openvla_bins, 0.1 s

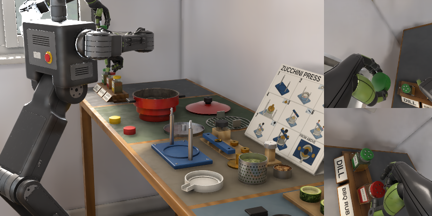R -250 -166 2533, 0 96 27, 38 -25 89, 30, tips 16 16 107, 16 78 107, 6 43 73, -10 40 64, -22 39 58. L -300 -412 2558, 1 96 26, -50 23 -83, 39, tips 15 -18 124, 24 -72 125, 6 -72 125, -10 -43 56, -22 -42 51. Base. Camera 611, -1 -96 -27

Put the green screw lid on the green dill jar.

128 127 128 128 128 128 80 128 128 128 128 128 128 128 128 129 128 128 128 128 128 128 128 128 128 128 127 128 64 128 128 128 128 128 128 128 128 128 128 128 128 128 128 128 128 128 128
